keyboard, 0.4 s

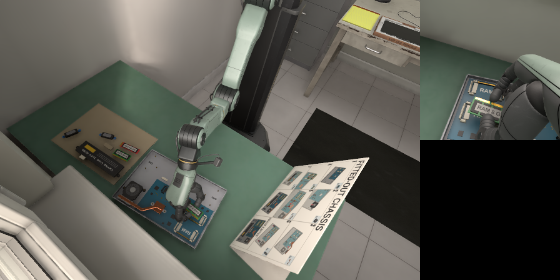R 1 797 254, 33 91 -24, -62 2 -78, 13, tips 23 33 129, 23 78 131, 8 54 76, -13 52 67. Base. Camera 836, 6 82 56, 100 -7 0

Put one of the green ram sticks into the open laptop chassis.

> d7 f16 s7 q6 x13
